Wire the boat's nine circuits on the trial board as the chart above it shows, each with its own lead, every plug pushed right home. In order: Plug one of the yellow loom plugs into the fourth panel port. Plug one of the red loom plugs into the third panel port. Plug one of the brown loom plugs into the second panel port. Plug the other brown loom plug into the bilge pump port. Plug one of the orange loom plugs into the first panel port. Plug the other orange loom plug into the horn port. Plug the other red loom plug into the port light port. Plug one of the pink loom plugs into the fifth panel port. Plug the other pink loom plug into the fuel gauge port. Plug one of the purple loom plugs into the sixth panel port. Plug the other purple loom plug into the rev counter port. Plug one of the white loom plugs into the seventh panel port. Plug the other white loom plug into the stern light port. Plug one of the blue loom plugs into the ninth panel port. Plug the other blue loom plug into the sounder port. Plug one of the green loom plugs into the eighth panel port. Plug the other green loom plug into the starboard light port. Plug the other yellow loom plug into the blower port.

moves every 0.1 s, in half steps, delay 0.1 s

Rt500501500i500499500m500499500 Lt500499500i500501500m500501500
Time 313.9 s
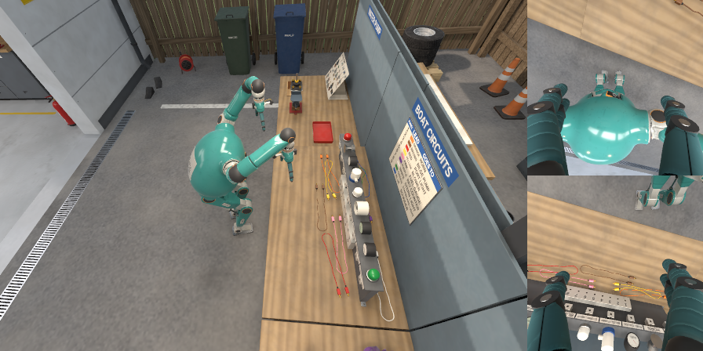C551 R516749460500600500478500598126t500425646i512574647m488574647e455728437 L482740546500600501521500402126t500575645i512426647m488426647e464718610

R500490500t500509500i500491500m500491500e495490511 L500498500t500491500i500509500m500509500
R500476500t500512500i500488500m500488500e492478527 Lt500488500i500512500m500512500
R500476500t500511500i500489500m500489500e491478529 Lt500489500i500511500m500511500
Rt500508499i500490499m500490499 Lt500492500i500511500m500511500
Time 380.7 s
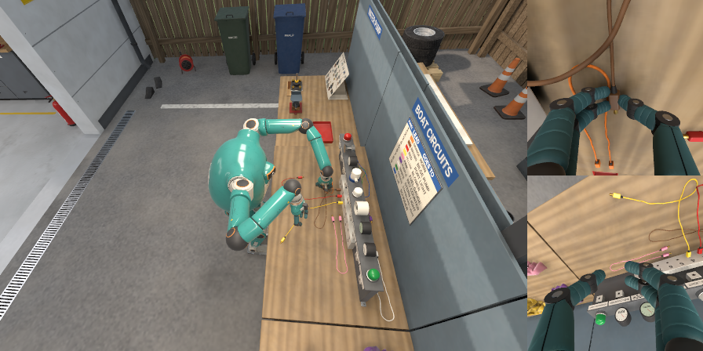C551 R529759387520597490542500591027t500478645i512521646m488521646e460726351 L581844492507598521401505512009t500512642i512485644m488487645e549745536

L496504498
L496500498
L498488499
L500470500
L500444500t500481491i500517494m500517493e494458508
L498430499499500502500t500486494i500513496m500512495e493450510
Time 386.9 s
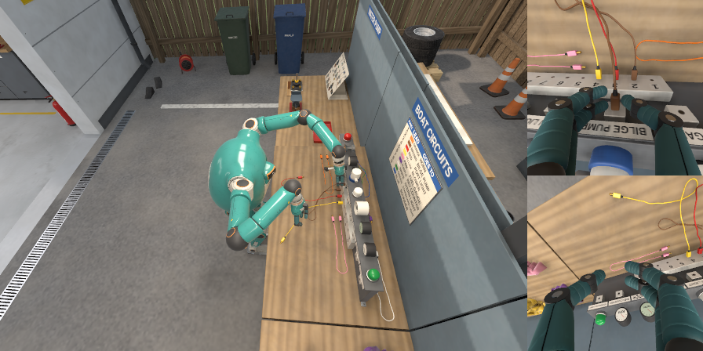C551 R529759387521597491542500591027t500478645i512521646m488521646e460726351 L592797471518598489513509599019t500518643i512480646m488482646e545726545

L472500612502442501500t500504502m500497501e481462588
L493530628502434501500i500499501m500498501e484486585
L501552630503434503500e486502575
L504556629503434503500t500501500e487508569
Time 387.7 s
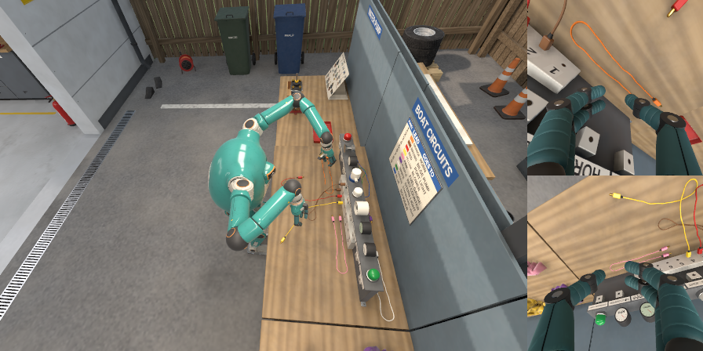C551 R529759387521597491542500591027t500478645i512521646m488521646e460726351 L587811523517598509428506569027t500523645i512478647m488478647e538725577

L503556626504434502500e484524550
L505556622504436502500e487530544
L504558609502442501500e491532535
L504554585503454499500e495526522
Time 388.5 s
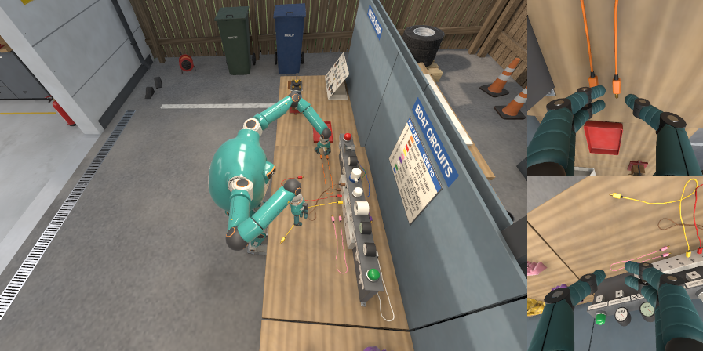C551 R529759387521597490542500591027t500478645i512521646m488521646e460726351 L588834560506598520400504508027t500523645i512478647m488478647e535736587

hold
hold
L500518504502494501500i500501500
L502536510503490499500t500495499i500505499m500504499
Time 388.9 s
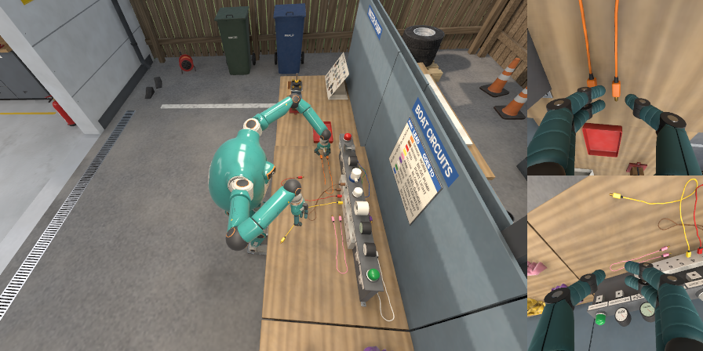C551 R529759387521597490542500591027t500478645i512521646m488521646e460725351 L588836560505598520400504507027t500523645i512479647m488478647e536736587

L500540509502492501500t500498500i500502500m500502500
L500532504500496500500t500493498i500506498m500506498
L499526502t500500501i500499500m500500501
L500520500m500499500
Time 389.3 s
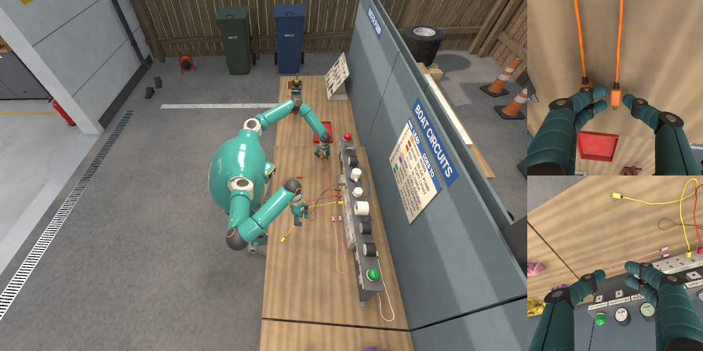C551 R529759387520597490542500591027t500478645i512521646m488521646e460726351 L588843562504598521400504503018t500518644i512483646m488483646e537741586

L500512500t500503501m500498501
hold
Lt500503501i500496502
hold
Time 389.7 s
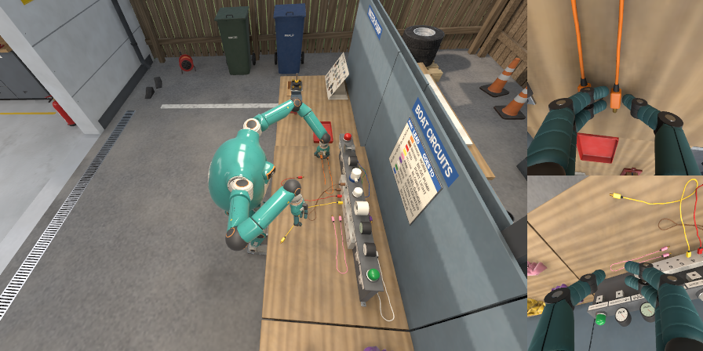C551 R529759387520597491542500591027t500478645i512521646m488521646e460725351 L588844562505598521400504503020t500519645i512483645m488480647e537741586

L498508499t500499501i500500502m500504500
L499504497t500497501i500502502m500505500
L499502493m500505500
L499504493t500495500i500504501m500505500
L497508497t500495500i500504500m500505500
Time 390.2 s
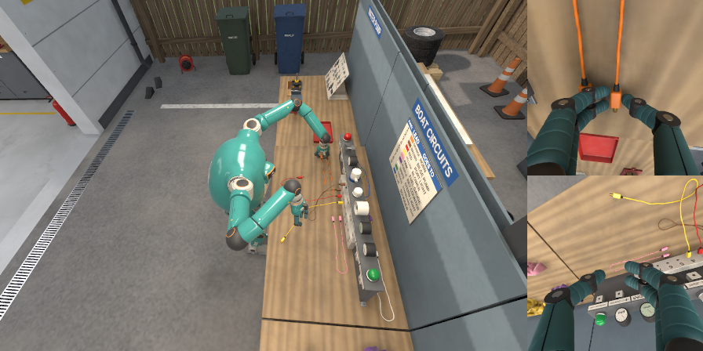C551 R529759387520597490542500591027t500478645i512521646m488521646e460726351 L588843561505598521400505503014t500516646i512485646m488485647e538741586

Lt500499500i500505500m500506500
Lt500490495i500507497m500508496
L498508499t500479489i500516493m500516492
L496500498499502502500t500471483i500522489m500522488
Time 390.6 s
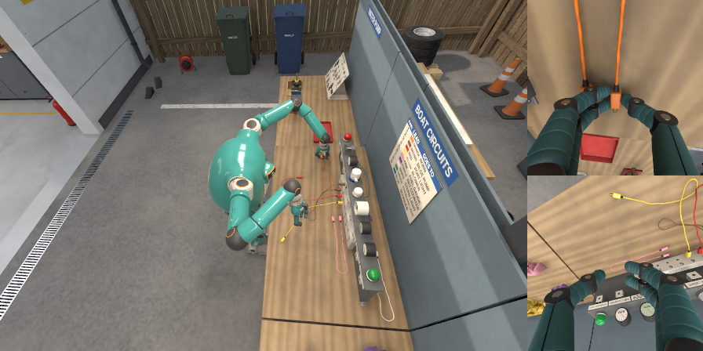C551 R529759387520597490542500591027t500478645i512521646m488521646e460726351 L589843561505598521400505503010t500515645i512487646m488488647e538741586

L494472493499510502500
L494442484500524500500t500473485e488460508
L489432460501544498500t500479489i500517493m500517492e487452505
L482444437500562500500t500482491i500515494m500515493e489460500
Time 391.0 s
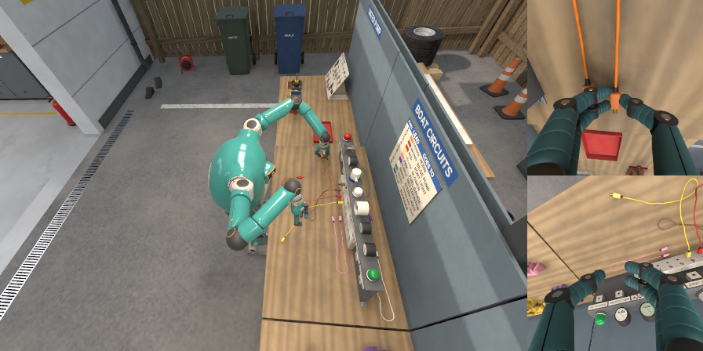C551 R529759387521597490542500591027t500478645i512521646m488521646e460726351 L588835558508598520401505516008t500513644i512487646m488488646e535734587

L479452425498570499500e494468495
L477456418498574499500t500479490i500517493m500517492e495470491
L476464417498574499500t500476488i500519492m500520491e500478489
L478462416498574499500t500474485i500521490m500522489e501480487
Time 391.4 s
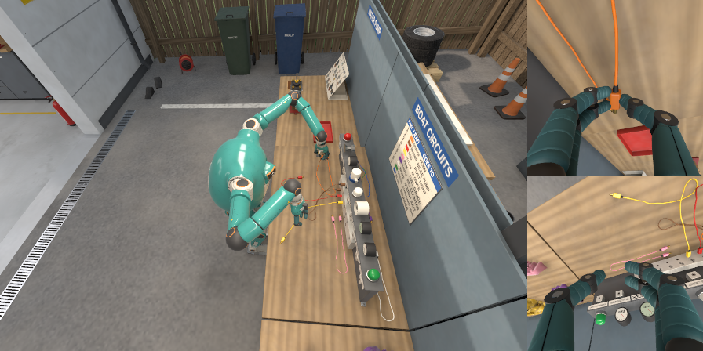C551 R529759387520597490542500591027t500478645i512521646m488521646e460726351 L583825542517598513423506563009t500513644i512487646m488488646e534728586

L477464418498574499500e502484486
L479462419498574499500e503484484
L481466419497574501500t500474486e506488481
L486472419497574501500t500479490i500517493m500518492e510494478
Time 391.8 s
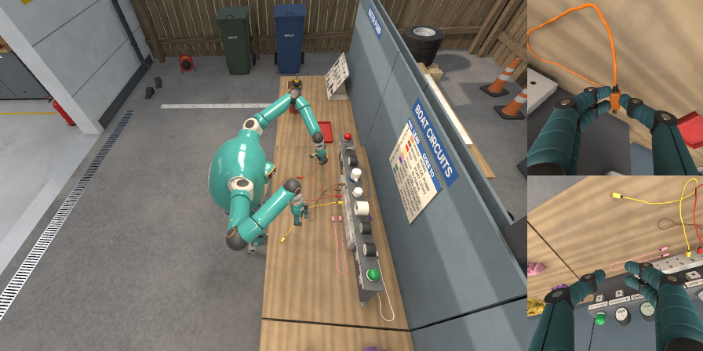C551 R529759387521597490542500591027t500478645i512521646m488521646e460726351 L579817523522598500468507594008t500513644i512487646m488488646e535725582

L508484427498570499500e515504472
L530506437498560499500t500480490i500516493m500517492e524520465
L550528452498538499500t500482492i500515494m500515494e530536461
L563540467498518499500e530544457
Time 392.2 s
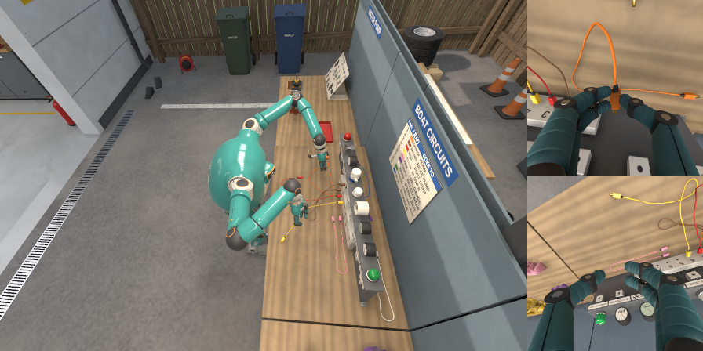C551 R529759387520597490542500591027t500478645i512521646m488521646e460726351 L582816508519598489514508599009t500514645i512487646m488488646e540729574

L563538467m500515493e527540453
L549540463t500480490i500516493m500517492e525538450
L522546455t500477488i500518492m500519491
L503536449t500475486i500520490m500520490
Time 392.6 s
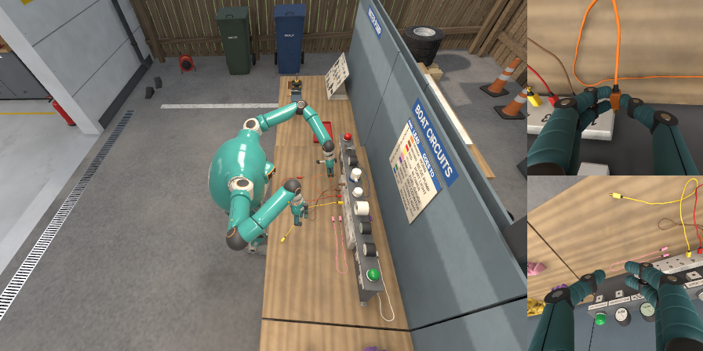C551 R529759387520597490542500591027t500478645i512521646m488521646e460726351 L594825500518598488519508598009t500514645i512487646m488488646e546737564

L493538456t500476487i500519491m500520491
L494534469t500482492i500515494m500515494
L497522483m500515493
hold
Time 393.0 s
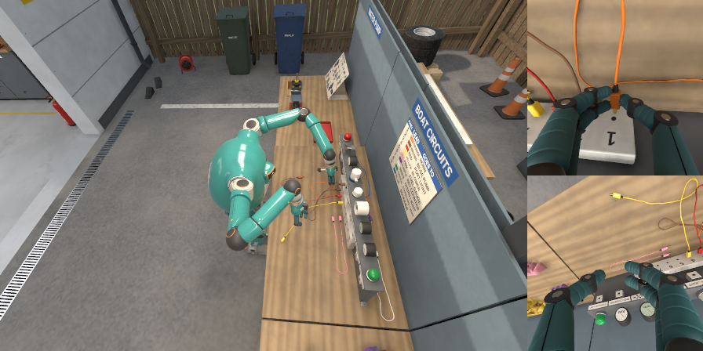C551 R529759387520597490542500591027t500478645i512521646m488521646e460726351 L593832492519597488519508598009t500514645i512487646m488488646e548742557

Lt500481491
hold
hold
L507498499501492503500
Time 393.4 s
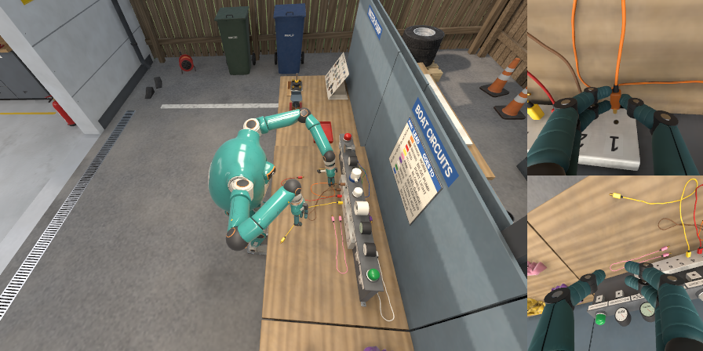C551 R529759387521597490542500591027t500478645i512521646m488521646e460726351 L593833492519597488519509598009t500514645i512487646m488488646e548742557

L517496497501486503500
L521496496500490500500
L521498496500496500500
L521500498
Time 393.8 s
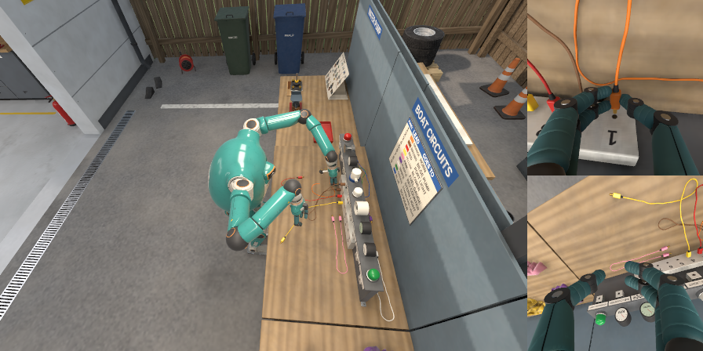C551 R529759387520597490542500591027t500478645i512521646m488521646e460726351 L597832491519598490512508599009t500514645i512487646m488488646e548743555

L521502498
L527500499
L532500497e502508481
L535500496t500479489i500517492m500517492
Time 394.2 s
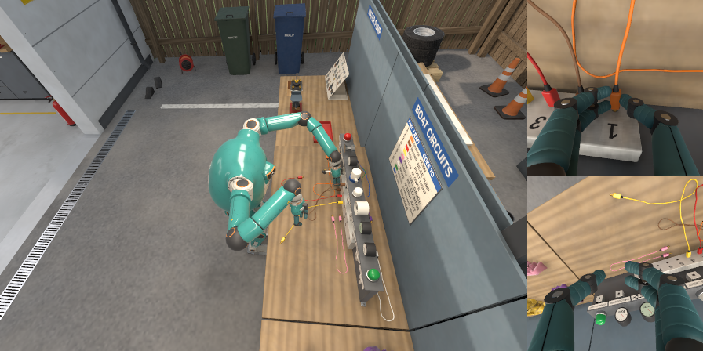C551 R529759387521597490542500591027t500478645i512521646m488521646e460726351 L601832490518598490512508599009t500514645i512487646m488488646e549745552

L538498497t500476487i500519491m500519491
Lt500473484i500521490m500521490
L527500499t500473485
L515500500
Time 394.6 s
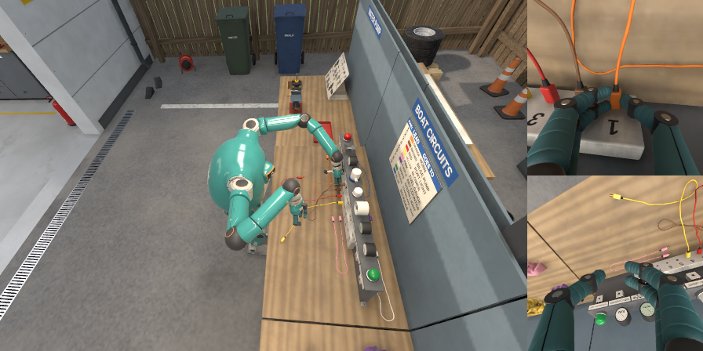C551 R528759387521597490542500591027t500478645i512521646m488521646e460726351 L602832490517598490512508599008t500514644i512488645m488488645e549746550

L504500502
L497500501
L493500501
L497500501
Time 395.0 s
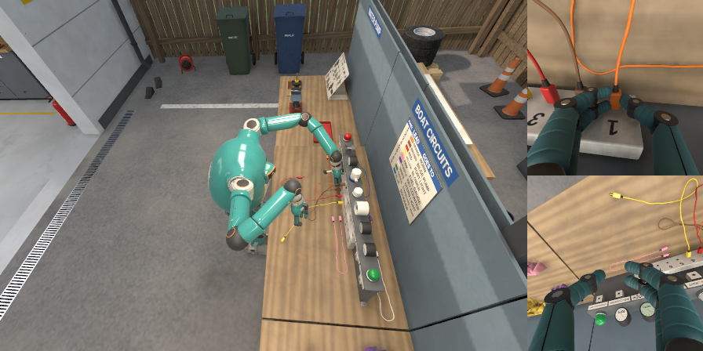C551 R529759387520597490542500591027t500478645i512521646m488521646e460726351 L602832490519598490512508599008t500513644i512488645m488488646e549745552

L504500500t500476487i500518492m500519491
Lt500477488m500519492
Lt500481491i500514494m500515494
hold
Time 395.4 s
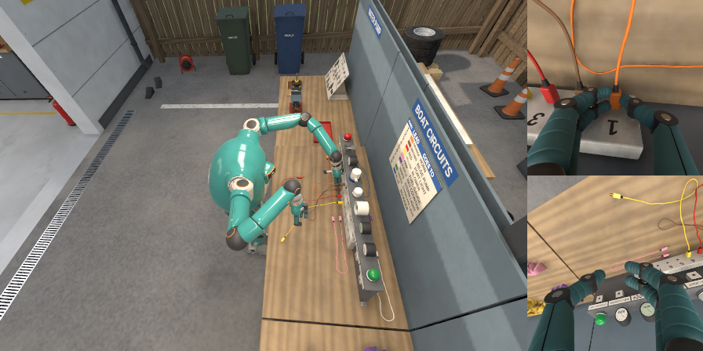C551 R529759387521597490542500591027t500478645i512521646m488521646e460726351 L602832490519598490512508599010t500514645i512487646m488487646e549745552

Lt500480490i500515494m500516493
Lt500483492i500513495m500513494
L502500501t500494498i500504499m500505499
L500500500t500501500i500499500m500499500
Lt500502500i500498500m500498500
L497494503500498500500t500503500i500497500m500497500
L487468510500492500500t500504500i500496500m500496500
L479446522500482500500t500506500i500494500m500493500e489448526
L477454556502460501500e484442541
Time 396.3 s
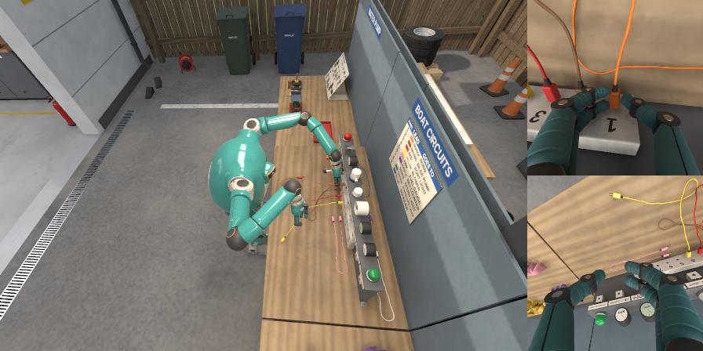C551 R529759387520597491542500591027t500478645i512521646m488521646e460726351 L600827492519598490508508599018t500518645i512483646m488483646e548739555

L478476589502440501500e482452555
L480498609503430503500e481468562
L485502612501430503500i500499500e478476558
L485508614503428503500t500501500e478482554
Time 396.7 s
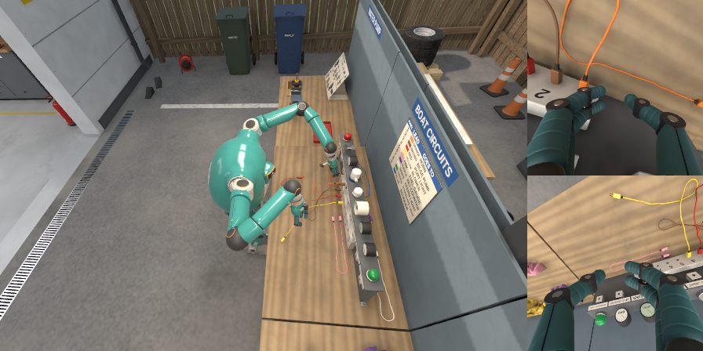C551 R529759387520597491542500591027t500478645i512521646m488521646e460726351 L596823512521598501464507593026t500522645i512479646m488478646e543731568

L485510614504426502500
L486512614504426502500
L489508613502428501500
L491514614501428503500e481502544
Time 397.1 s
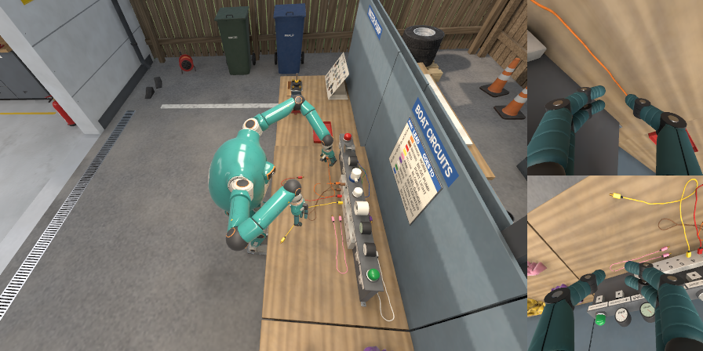C551 R529759387520597491542500591027t500478645i512521646m488521646e460726351 L592825537517598513421506561028t500523645i512478646m488478646e538730580

L499518607503430503500e486506531
L519526581504442502500e500518509
L535534550502456501500
L538534523502474501500
